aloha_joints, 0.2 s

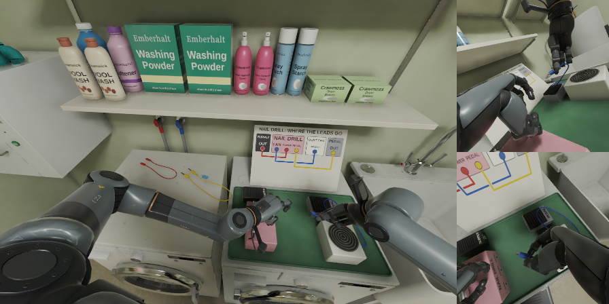R joints 20 70 -39 125 62 -66 104, 492 -179 159, -18 67 -72, 66 -47 -59, 0, tips 23 40 124, 25 63 123, 6 44 75, -13 41 67. L joints 46 48 -91 106 -43 -37 120, 493 -53 122, 37 -41 -83, -74 42 -53, 15, tips 18 -25 108, 26 -68 109, 6 -44 75, -13 -40 66. Torso joints 790. Base. Camera 130 27 703, 71 23 -66, 31 -95 0
[0.800, 0.845, -1.593, 1.852, -0.757, -0.654, 2.086, 0.15, 0.018, -0.025, 0.108, 0.026, -0.068, 0.109, 0.006, -0.044, 0.075, -0.013, -0.040, 0.066, 0.356, 1.217, -0.673, 2.186, 1.084, -1.146, 1.810, 0.00, 0.023, 0.040, 0.124, 0.025, 0.063, 0.123, 0.006, 0.044, 0.075, -0.013, 0.041, 0.067, 0.790, 0.000, 0.000, 0.000]

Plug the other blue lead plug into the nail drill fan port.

[0.790, 0.878, -1.589, 1.846, -0.754, -0.589, 2.104, 0.16, 0.018, -0.025, 0.108, 0.026, -0.068, 0.109, 0.006, -0.044, 0.075, -0.013, -0.041, 0.066, 0.310, 1.223, -0.730, 2.215, 0.916, -1.040, 1.670, 0.00, 0.025, 0.057, 0.117, 0.024, 0.049, 0.118, 0.006, 0.044, 0.074, -0.013, 0.040, 0.066, 0.790, 0.000, 0.000, 0.000]
